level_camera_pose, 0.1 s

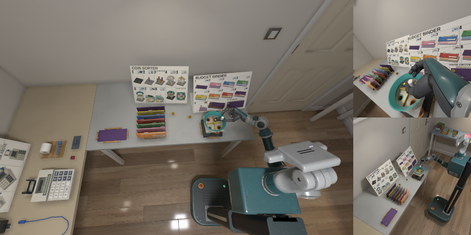R 327 965 498, -87 48 -12, -20 -12 97, 33, tips 15 24 124, 23 72 125, 6 71 125, -10 40 61, -22 41 55. Base. Camera 1151, 1 89 45, 100 -1 0
R582741374413548488480488597033t500500500i500500500m500500500r500500500l500500500 B500500500

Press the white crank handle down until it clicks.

R582740375419556482468484593036t500498500i500501500m500501500r500499502l500500502
